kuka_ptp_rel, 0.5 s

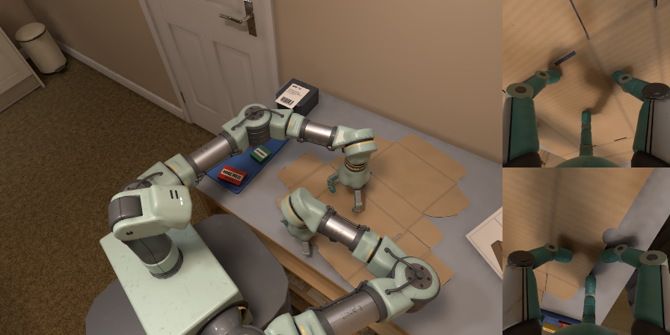R joints 80 18 -85 127 -147 115 79, 375 0 5, 17 12 -98, -97 18 -15, 46, tips 0 -30 132, 26 15 132, -24 22 133. L joints 90 8 -92 70 -123 107 27, 562 7 17, -1 0 -100, 100 0 -1, 88, tips 0 53 147, 45 -26 147, -45 -26 147. Torso joints 243. Base. Camera 62 -367 978, 27 55 -79, 79 -59 -14

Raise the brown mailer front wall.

R: PTP_REL {A1 -3.17, A2 5.65, A3 3.19, A4 2.07, A5 2.81, A6 -10.36, A7 -9.37}
R: GRIP(44.7)
R: SET_middle({middle_x -0.5, middle_y -0.4, middle_z -1.1})
L: PTP_REL {A1 -0.01, A2 -0.03, A3 -0.01, A4 -0.06, A5 0.01, A6 -0.01, A7 -0.03}
L: GRIP(91.2)
L: SET_index({index_x 0.9, index_y -0.5, index_z -0.4})
L: SET_middle({middle_x -1.0, middle_y -0.8, middle_z -0.1})
